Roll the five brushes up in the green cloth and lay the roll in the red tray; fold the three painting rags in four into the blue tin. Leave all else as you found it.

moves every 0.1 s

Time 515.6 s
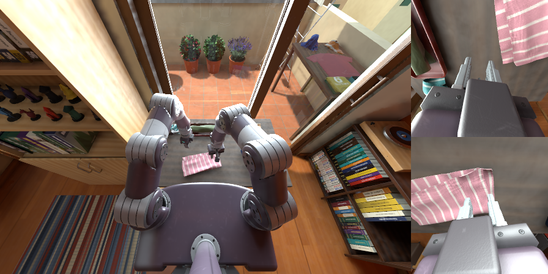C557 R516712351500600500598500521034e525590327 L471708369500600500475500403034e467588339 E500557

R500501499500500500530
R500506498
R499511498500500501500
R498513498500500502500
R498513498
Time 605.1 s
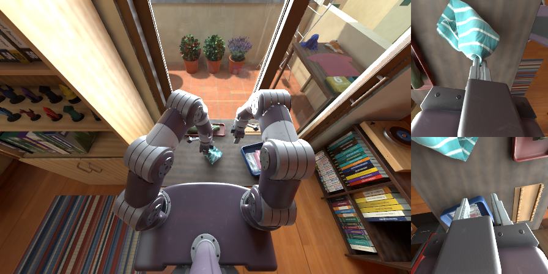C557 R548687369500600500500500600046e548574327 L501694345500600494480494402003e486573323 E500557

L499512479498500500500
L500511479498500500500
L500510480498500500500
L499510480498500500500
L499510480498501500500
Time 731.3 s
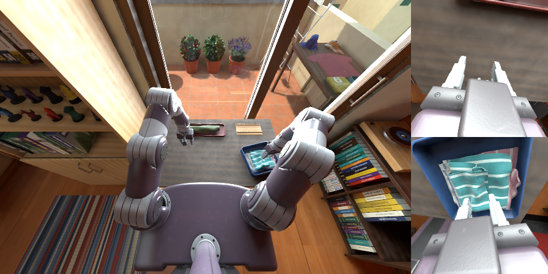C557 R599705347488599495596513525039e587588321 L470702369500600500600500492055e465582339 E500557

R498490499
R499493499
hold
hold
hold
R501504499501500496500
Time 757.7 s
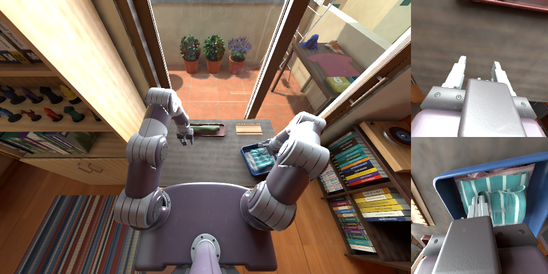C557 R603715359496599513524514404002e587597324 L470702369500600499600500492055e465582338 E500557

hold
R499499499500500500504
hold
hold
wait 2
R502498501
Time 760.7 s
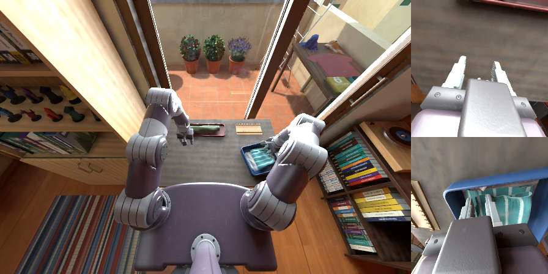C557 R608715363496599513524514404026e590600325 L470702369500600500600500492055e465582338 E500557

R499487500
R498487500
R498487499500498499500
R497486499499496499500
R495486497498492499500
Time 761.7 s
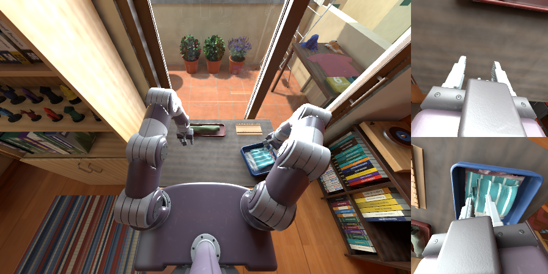C557 R604702361498600505556505417026e585587325 L470702369500600499600500492055e465582338 E500557

R492486493496481498500
R493488493496482498500
R493490492497482498500
R494492492499482499500
R496494491500482500500
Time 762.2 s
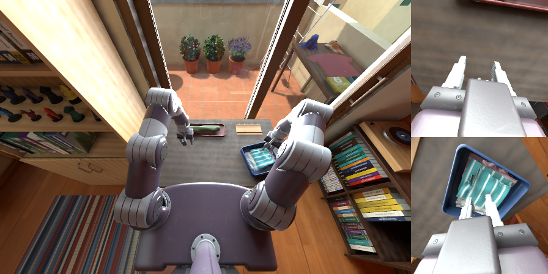C557 R601697357500600500580500440026e582582324 L470702369500600499600500492055e465582338 E500557

R497495491500483500500
R497495491500483500500
R497495491500482500500
R497495490499482500500
R497495491500482500500
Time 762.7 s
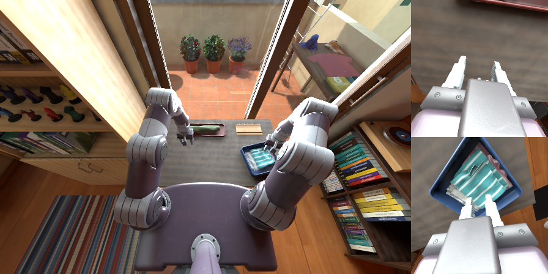C557 R600695353500600500595500469026e581578322 L470702369500600499600500492055e465582338 E500557

R496495491500483500500
R496495491500483500500
R497495492500484500500
R497496492500486500500
R498496494500490500500
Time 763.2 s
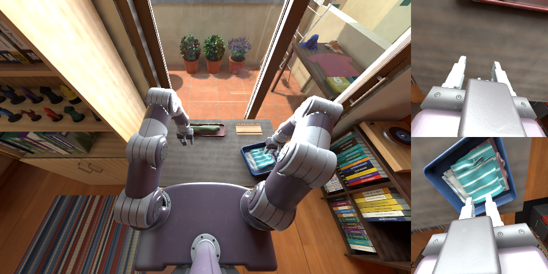C557 R598693349500600500600500497026e580575319 L470702369500600499600500492055e465582339 E500557

R498497496500494500500
hold
hold
hold
R500499499500500500540
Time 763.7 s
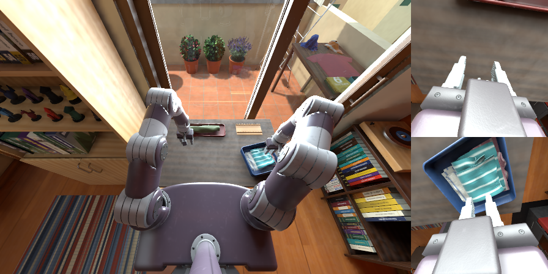C557 R598693349500600500600500501031e580575319 L470702369500600500600500492055e465582339 E500557

R500499499500500500540
R499499499500500500540
R499499499500500500524
hold
hold
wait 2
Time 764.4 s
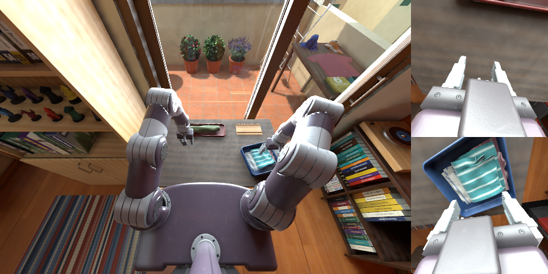C557 R598693349500600500600500501090e580575319 L470702369500600500600500492055e465582339 E500557

R489492501 L498491497500501500535
R479484502 L497484494500503500500
R474480502 L496480492500503500500
R474481502 L496480492500503500500
R475481502 L496480493500503500500
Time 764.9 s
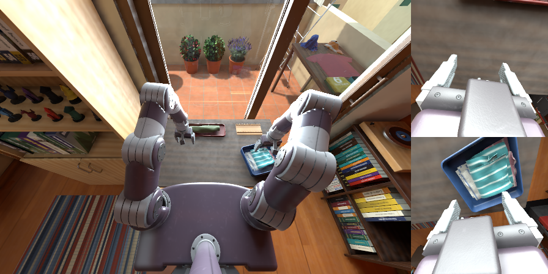C557 R588685350501600500600499501090e574569318 L469694367500600500599500488090e465575336 E500557

R475482502 L496480494500503500500
R475483502 L497481494500503500500
R474483503 L497481493500503500500
R472486503500499500500 L496483493500503500500
R470489502500498500500 L495484494500502500500
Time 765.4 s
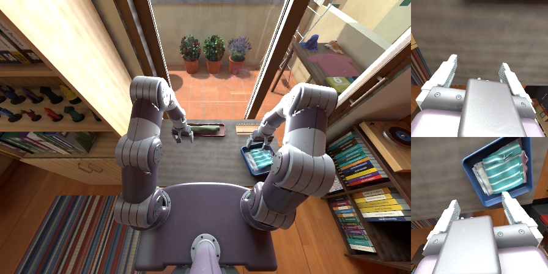C557 R574677352501600500600499502090e564561316 L467684364500600500598500482090e463566331 E500557

R469491502500498501500 L494485494500502500500
R469491503500498501500 L494485494500502500500
R469492503500497501500 L495485494499502500500
R469492503500497500500 L495485495500503500500
R469493502500498500500 L495485494500503500500
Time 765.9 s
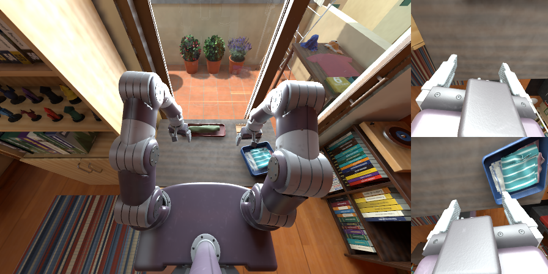C557 R558673354501600500600499506090e554558315 L465677361500600500598500478090e461560326 E500557

R470493502500498501500 L495485494500502500500
R472493502500498501500 L496486494500502501500
R475493502500498501500 L496488495
R483495502 L498492497500501500500
R490497501500499500500 L498495498
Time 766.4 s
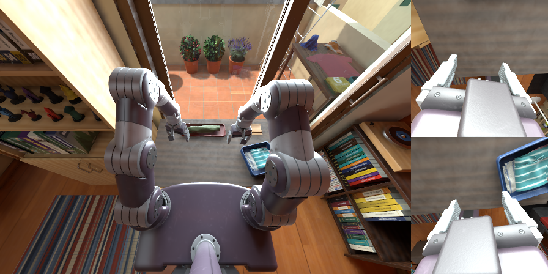C557 R546670355500600500600500509090e547557314 L463671360500600500597500476090e460555322 E500557

hold
R499499499
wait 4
L500499499
R501499499
hold
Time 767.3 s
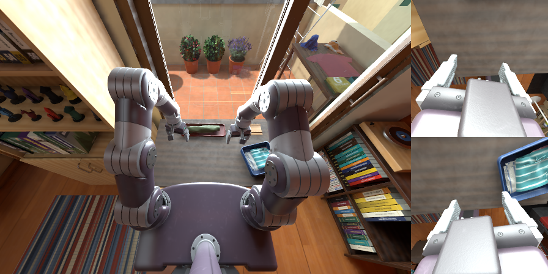C557 R545670355501600500600499509090e547557314 L463671360500600500597500476090e460555321 E500557

hold
hold
hold
hold
hold
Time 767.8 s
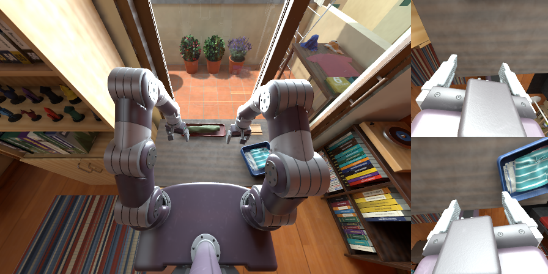C557 R545670355501600500600499509090e547557314 L463671360500600500597500476090e460555321 E500557

hold
hold
hold
hold
hold
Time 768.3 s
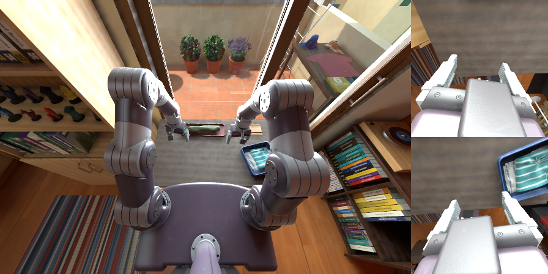C557 R545670355501600500600499509090e547557314 L463671360500600500597500476090e460555321 E500557

done
